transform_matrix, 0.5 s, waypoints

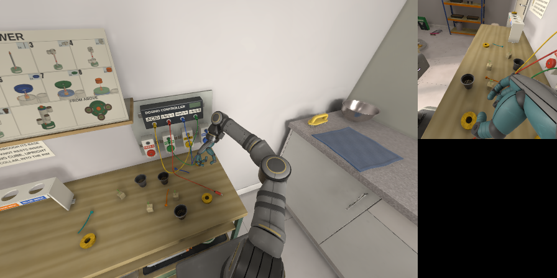R 458 -24 196, -60 -5 -80, 26 93 -25, 16, tips 14 19 90, 14 59 91, 5 36 62. Base. Head -20 40. Camera 20 129 744, 72 -26 -64, -34 -94 0
matrix: -0.755 0.257 -0.603 0.458 0.356 0.933 -0.047 -0.024 0.551 -0.251 -0.796 0.196; gripper: 0.016; thumb: 0.014 0.019 0.090; index: 0.014 0.059 0.091; middle: 0.005 0.036 0.062
base: 0.000 0.000 0.000
head: -0.350 0.697

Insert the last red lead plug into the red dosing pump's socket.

matrix: -0.790 -0.345 -0.508 0.426 -0.244 0.935 -0.255 -0.042 0.563 -0.078 -0.823 0.133; thumb: 0.014 0.020 0.090; middle: 0.005 0.037 0.062
